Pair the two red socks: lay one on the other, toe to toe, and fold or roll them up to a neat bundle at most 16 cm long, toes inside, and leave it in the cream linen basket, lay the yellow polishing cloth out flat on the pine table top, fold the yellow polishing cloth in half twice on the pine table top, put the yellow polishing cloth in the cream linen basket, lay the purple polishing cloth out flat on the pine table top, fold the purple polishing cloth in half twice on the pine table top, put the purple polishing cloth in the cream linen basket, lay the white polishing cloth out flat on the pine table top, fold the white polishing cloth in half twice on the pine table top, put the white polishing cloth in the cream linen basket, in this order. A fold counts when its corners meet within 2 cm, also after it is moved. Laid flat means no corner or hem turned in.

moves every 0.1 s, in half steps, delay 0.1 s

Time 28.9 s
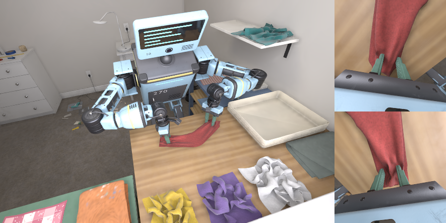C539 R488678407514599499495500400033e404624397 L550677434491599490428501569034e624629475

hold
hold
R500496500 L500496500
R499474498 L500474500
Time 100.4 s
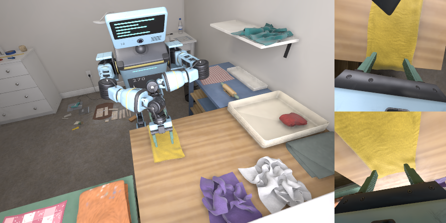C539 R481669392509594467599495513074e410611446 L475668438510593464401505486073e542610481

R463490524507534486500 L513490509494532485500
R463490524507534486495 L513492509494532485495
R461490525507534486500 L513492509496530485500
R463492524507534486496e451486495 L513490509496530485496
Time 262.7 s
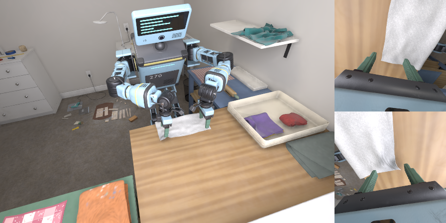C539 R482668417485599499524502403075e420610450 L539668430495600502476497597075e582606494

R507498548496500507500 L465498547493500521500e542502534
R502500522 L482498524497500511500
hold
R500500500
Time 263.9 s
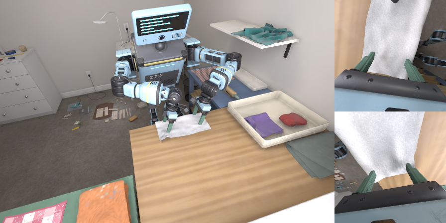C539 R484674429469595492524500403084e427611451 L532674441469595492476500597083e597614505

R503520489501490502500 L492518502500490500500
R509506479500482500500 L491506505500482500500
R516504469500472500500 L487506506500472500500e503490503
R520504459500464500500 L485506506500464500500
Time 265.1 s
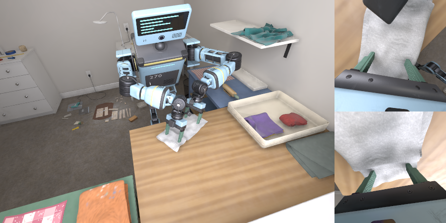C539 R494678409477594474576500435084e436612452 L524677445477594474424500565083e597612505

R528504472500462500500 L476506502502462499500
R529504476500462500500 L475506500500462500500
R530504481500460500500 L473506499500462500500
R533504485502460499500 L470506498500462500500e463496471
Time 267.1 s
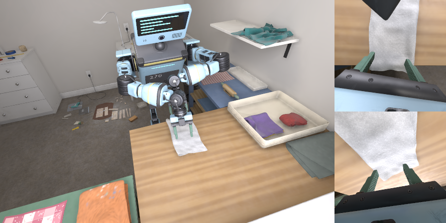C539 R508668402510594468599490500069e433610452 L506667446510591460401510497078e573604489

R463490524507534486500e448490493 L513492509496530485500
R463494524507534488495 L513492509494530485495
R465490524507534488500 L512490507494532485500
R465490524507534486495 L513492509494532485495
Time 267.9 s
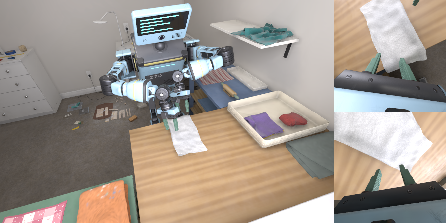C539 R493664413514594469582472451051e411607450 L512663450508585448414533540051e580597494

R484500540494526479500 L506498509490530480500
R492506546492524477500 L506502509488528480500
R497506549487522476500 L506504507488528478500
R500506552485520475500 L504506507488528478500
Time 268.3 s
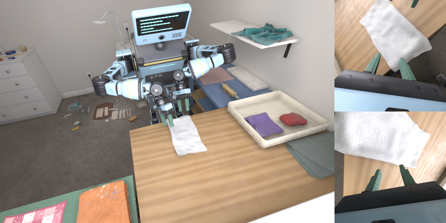C539 R489664421522590462565458437051e400608452 L514663451508579440431548554051e582595496

R500508554484520473500e476516504 L502506508486526479500
R500508552485520475500 L502504508486526479500
R500506552485520475500 L502504508486526479500e494488500
R498506552485520475500 L504506507486528479500
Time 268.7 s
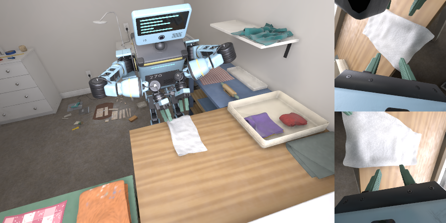C539 R489665433531579448546439435051e395612453 L514664453507572431452563561051e581594496

R498506552485520475500 L502506508488528478500
R499504550485518475500 L502504508488526480500
R499504542488516478500 L502504506489520482500
R500502531491512484500 L502504506492514488500
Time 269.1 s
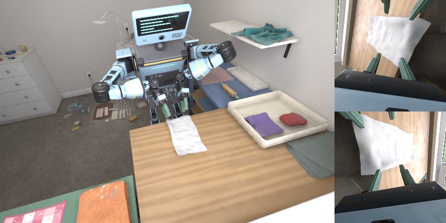C539 R488666445537565433522424439051e398623452 L515665455502563422478576561051e580592496

R500502516 L501502504496508493500
R499502504498502499500
hold
hold
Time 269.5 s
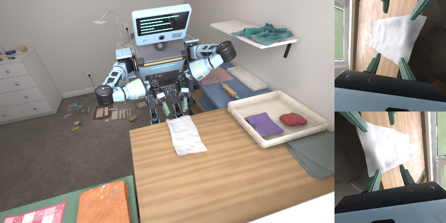C539 R488666449538560430515421440051e399625452 L515666455500560420485579560051e580592496

R500500500
hold
hold
L499500498
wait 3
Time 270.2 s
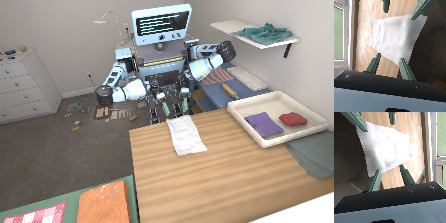C539 R488666448537560430515421440051e399625452 L515666455501560420485579560051e580592496

R504510514491500498500 L499510511491500498500
R505522528482500496500 L494522522482500495500
R508532544473500493500e552544500 L490534532473500493500e452556459
R507536550469500492500e563552504 L488542532469502492500e439570458
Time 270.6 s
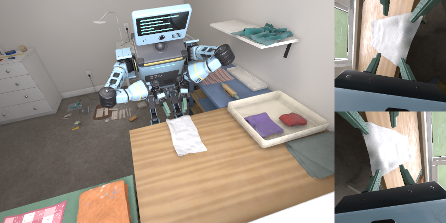C539 R489669452538553424514416448051e403628452 L514669458502553415487584552051e578596493

R506546544478500494500e554554508 L493558512476502496500
R502550531489500497500 L502566485487500497500e495584491
R500544515496500499500 L509544464e530564511
R501532504 L512512461e541534520
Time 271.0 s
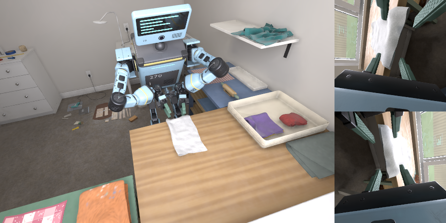C539 R490679461541540418510409460051e413639453 L514681459503540408490591540051e570612487

R500518500 L506486478e534512518
R500506500500500500500 L499472498e529508515
L496468509
L498472509
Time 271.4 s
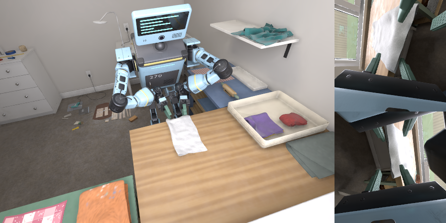C539 R490682461540540418510409461051e414641454 L515678455503540408490591540051e577617491

L499480504
hold
hold
L500500500500500500460
L500500500500500500460
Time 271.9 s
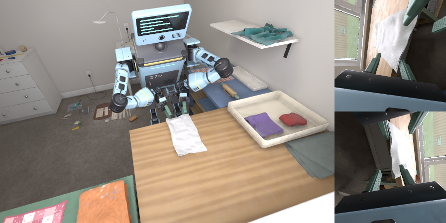C539 R490682461540540418510409461051e414641454 L515674456503540408490591540051e579615491

L500500500500500500460
L500500500500500500462
hold
hold
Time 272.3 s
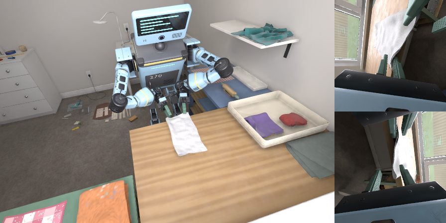C539 R490682461540540418510409461051e414641454 L515674456503540408490591540008e579615491

hold
hold
R499500498
R505498480
R510496460
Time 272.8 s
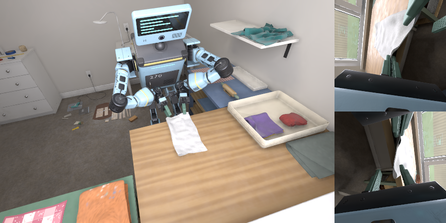C539 R490682460540540418510409461051e414641454 L515674456503540408490591540002e579615491

R513488455
R510480460
R506472476
R502468491e498474494
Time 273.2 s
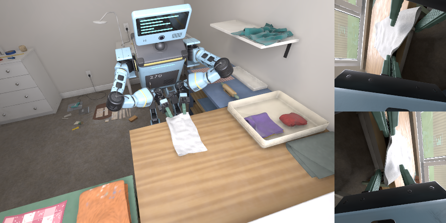C539 R493679451540540418510409461051e410637453 L515674456503540408490591540002e579615491

R500478500
hold
hold
R500500500500500500460
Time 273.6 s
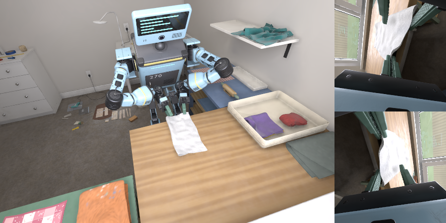C539 R493675451540540418510409461051e410633452 L515674456503540408490591540002e579615491

R500500500500500500460
R500500500500500500460
hold
hold
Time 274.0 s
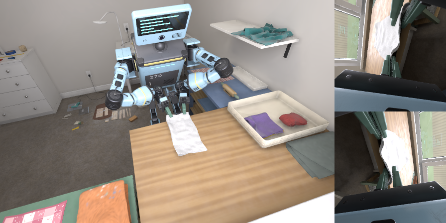C539 R493675451540540418510409461006e410633452 L515674456503540408490591540002e579615491

hold
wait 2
R501488502509500502500 L499488502509500504500
R499472504520500505500 L500474506520500505500
R497458511529500509500 L499460511529500507500
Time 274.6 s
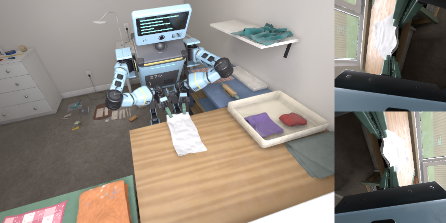C539 R493675451540542419511410458003e410633452 L514674456503542409489590542002e579614492

R496450516536500509500 L496452516536500509500
R494448524538500509500e488450495 L493448527538500510500e526432526
R492448533538500510500 L489448536538500510500
R490450540538500510500 L489450544538500509500
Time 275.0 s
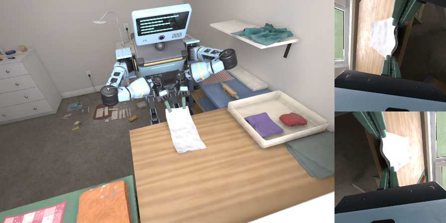C539 R492663455536565434516425435003e406621451 L513662461499565424484574565002e587599498

R489450542538500510500 L490450546538500509500
R489450542538500510500 L488450547540500510500
R489450542538500510500 L488452547538498510500
R489458536532500510500 L490458540531500508500
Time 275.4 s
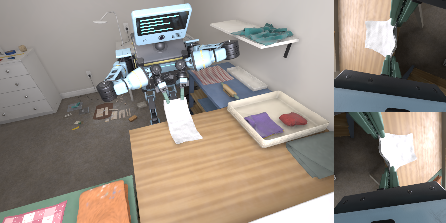C539 R489652464531584455521447417003e406614451 L511651471494584446479552583002e590589504

R492470525525500508500 L495470526524500506500
R501486496518500505500 L503486495520500505500
R509496464516500504500 L510498462516500504500e505506505
R516502438518500504500e486502502 L517502433518500504500
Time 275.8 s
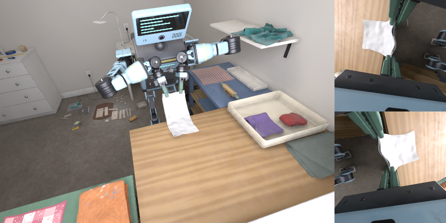C539 R489646468527591468523462410003e406612451 L510645475490591459478538590002e591587506

R520502428519500503500e494502502 L520502420518500504500
R516500436516500504500e502506499 L520502428516500504500
R513500455511500503500 L516502450511500503500
R506500478 L508500475507498502500
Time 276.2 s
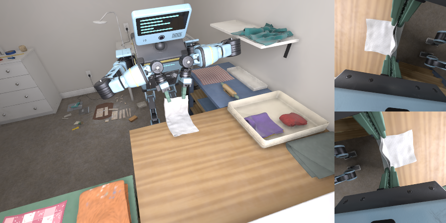C539 R492646454524595481524475406003e405613451 L514646460487595471477525594002e592591505

R502500493
hold
hold
hold
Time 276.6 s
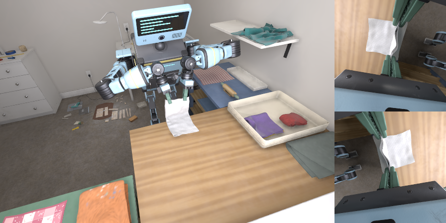C539 R493646451524596483524477406003e406613451 L515646456487596474476522594002e591592504

hold
hold
R506504484509500502500 L507504479509500502500
R512510468520500505500 L515510455518500504500
R518522452527500507500 L522522434527500507500
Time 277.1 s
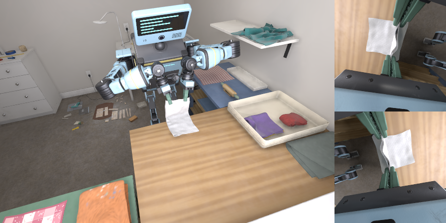C539 R494647449523596487524482405003e406613451 L516646454486597478476518595002e591592503

R521530440531500508500 L525532425531500508500
R523546438533500508500 L524548427533500508500
R519562439533500508500 L520562435531500508500e449548456
R515570442529500509500 L515568442529500509500e443550457
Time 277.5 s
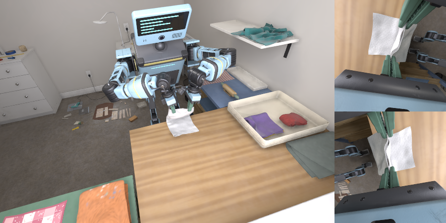C539 R498655436517598511524506403003e414618450 L520655438480598502476493597002e584601496

R513568449527500507500 L515568448527500507500e435548460
R511564456522500506500 L513564455522498504500
R510558460520500505500 L510558460519498503500
R510550468516500504500 L508550469516500504500
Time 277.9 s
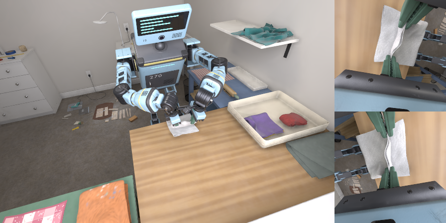C539 R500669425512595530524527407003e428623451 L523669428475595520477474594002e570611487

R508542475511502503500 L507540473511500503500
R504524484505502503500 L506522484506500500500
hold
hold
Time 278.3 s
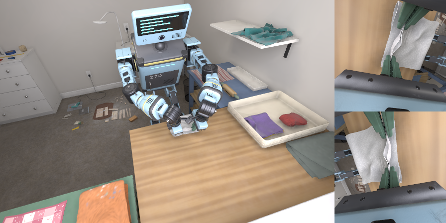C539 R502677421510592537523534409003e440626454 L524676423473592528478465591003e556619483

hold
R499500498500500500510 L502504499500498500510
hold
R500500500
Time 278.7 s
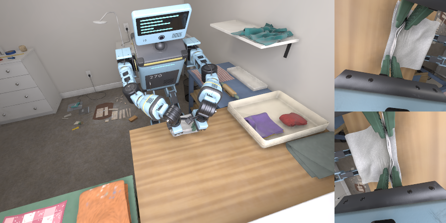C539 R501677421510592537523534409013e440625454 L524676423473592528477465591012e555619483

hold
R500500500500500500511 L501498498498500499511
R501498496496500499500 L502496493493500498500
R504496491489500497513 L503496489489500497513
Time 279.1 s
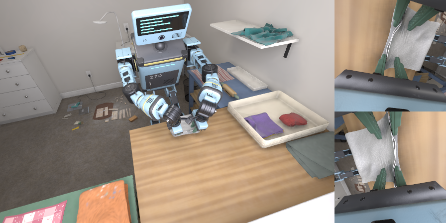C539 R501677421510593537523534409024e440625454 L524676423473592527477467591023e556619483

R505492486484500496500 L503494487484500496500
R504490484482500495511 L502492485482500495512
R504490482482500495500 L506488484482500495500
R504488484482500495500 L504488484482500496500
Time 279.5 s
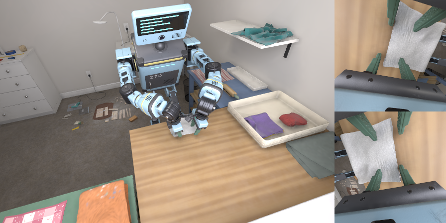C539 R502675418513596525524522405048e436625453 L525674420477596516476478595049e561617484

R503480487480500495500e471484491 L503480489480500495500e534474511
R502470493480498495487 L503470497478500494509
R497470503484494494500 L502466516477500492500
R493478512488490495500 L501474541478500489500
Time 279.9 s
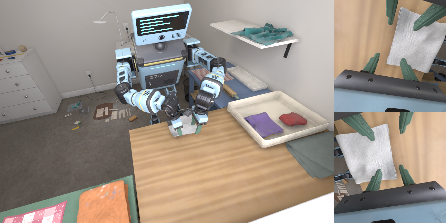C539 R503670416517598512525507404042e430622451 L526669419481598501476494597058e568611487

R489484520491488496483 L499480558478500487508
R488486524493486496500 L496480569475500486500e563458543
R486488525493484496489 L497482571475500486504e552458540
R489492522495486497500 L496484563480500489500e538466533
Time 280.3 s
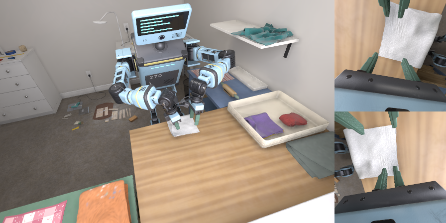C539 R500666421519598506536498407010e420621450 L526664433492598480476517595070e585601497

R492494517498490499500 L496490547488500493500e522480521
L498494523493500496500e511488511
R499500502500498500500
hold
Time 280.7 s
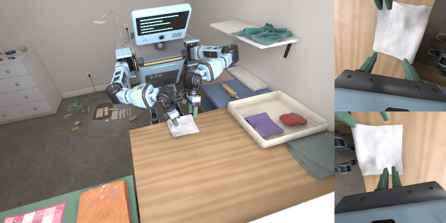C539 R499665423520598505540497409010e418621450 L525662439496596473476525594070e588598500

hold
R503500503500498500500 L492502508493500496497
R506502509498496499503 L484504517481498493492
R510504514498492499500 L478504525472498489500
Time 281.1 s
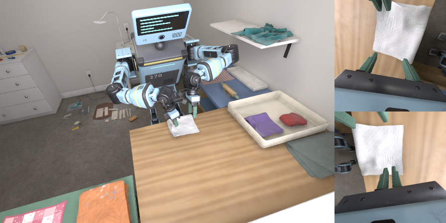C539 R500665424520598505542496409014e418621450 L524663441499595467476531592062e588597500

R510504516498492501494 L474506528467498486494
R510504516498492501500 L471506531465498485500
R509504516498490499494 L469506531463496485495e467494478
R509506516498490499500 L469504531463496487500e455494473
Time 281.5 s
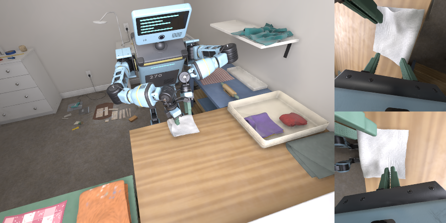C539 R502666427520598505547495412003e419622450 L519664447508585447479553582051e586596498

R510504516498490501495 L469504531463496487495
R513504517498490501500 L471502531463496485500
R510506516500492500500 L471506531463498485500
R511510511499494498500 L473512524463498487500
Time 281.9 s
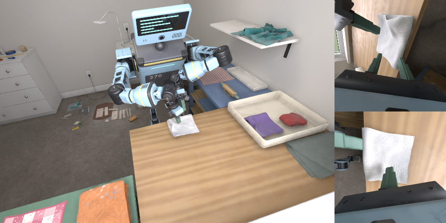C539 R504667430520598505553493416000e420623450 L512665454517565426484576563046e574596491

R515514508 L476522517464498489500
R517520508 L478528510462500490500e419542468
R516522506 L481530505462500490497
R516522504 L480532503464500491500e414550482
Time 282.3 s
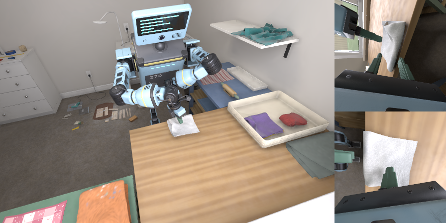C539 R507671432520598505555493417000e422625451 L507670457522541411490591539046e558604484

R518524504 L482532501466500490500e393514486
R516532504 L490522484475500492500e407492494
R508536506 L496510470484500496500
R499524519e494504500 L502506477
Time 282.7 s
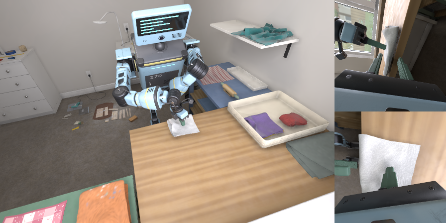C539 R510677433520598505555493417000e425628451 L504675455524519405496598518043e537609481

R494506533e485498500
R489504542 L500500500500500500500
R488504540
R492504525
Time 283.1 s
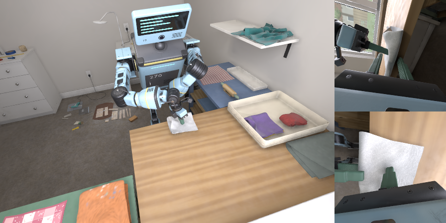C539 R509678440521598505555492417000e423629451 L504676453524517404496599517043e537609481

hold
hold
L500500500500500500460
L500500500500500500460
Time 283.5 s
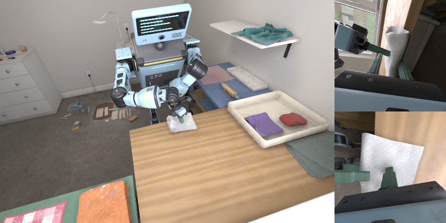C539 R509678442521598505555492417000e421629451 L504676453524517404496599517042e537609481

L500500500500500500465
hold
hold
hold
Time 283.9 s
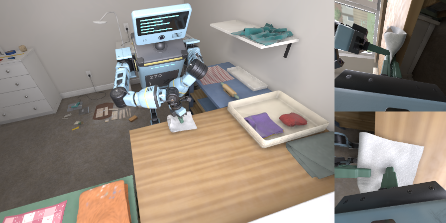C539 R509678442521598505555493417000e421629451 L504676453524517404496599517004e537609481

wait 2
R488480495
R474454486501498502500 L500500500502500499500
R451440472501494502500 L502490499509498502500
R432438462503490503500 L504480499518498505500
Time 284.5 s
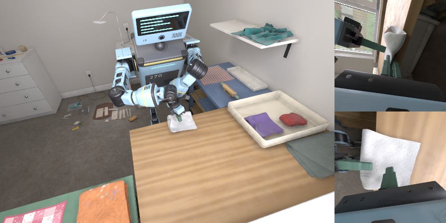C539 R505672440520598505556493418000e419627451 L504676453524518405496598518004e537609481

R418446456503484505500 L503470497527500507500
R413454453504482507500e448468500 L503466497531500508500
R416464456504484507500e453472502 L505462497533500508500
R425468460503488505500e461476502 L505458497536500509500
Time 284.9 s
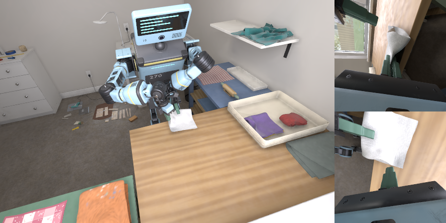C539 R487661431515598510565498424000e408621451 L505669453523538411491592537004e546599483

R447478473501496504500 L509454495536500509500
R467488486499504504500 L511452495536500509500
R479492493499508502500 L512448492536500511500
R482496495499510502500 L512448492538500510500e558454540
